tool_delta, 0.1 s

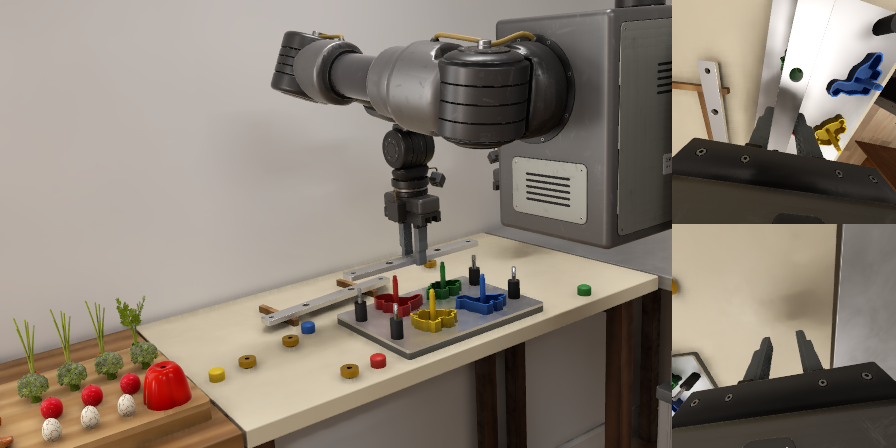R 380 415 1588, 0 100 0, 80 0 60, 34. L 116 401 1310, 0 100 0, 54 0 -84, 29. Base. Camera 1347, -2 24 97, 100 8 0

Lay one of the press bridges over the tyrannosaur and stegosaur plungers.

R500500500 L504506504500500501490 B500500500
